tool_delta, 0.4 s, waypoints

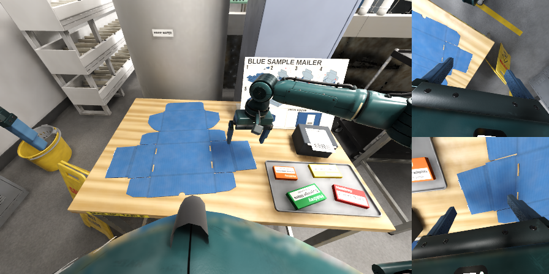R 143 437 393, -6 100 0, -100 -6 -7, 110. L -404 264 207, 10 99 5, -97 11 -22, 110. Base. Head -4 47. Camera 1334, 0 73 68, 100 0 0

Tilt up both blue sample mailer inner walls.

R500500500 L482520545513500487500 B500500500 E501500
